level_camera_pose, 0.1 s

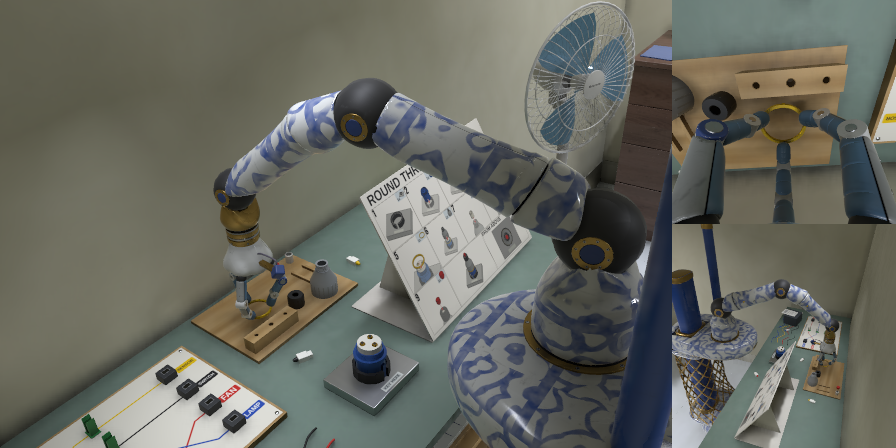R -217 741 967, 0 100 0, -97 0 -26, 41, tips 0 -27 146, 25 14 146, -26 14 146. Base. Camera 795, -4 51 86, 100 8 0
R446685492500600500403500474041t500500500i500500500m500500500 B500500500

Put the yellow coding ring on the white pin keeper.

R450673488500600500403500476026t500506498i491495497m508496497
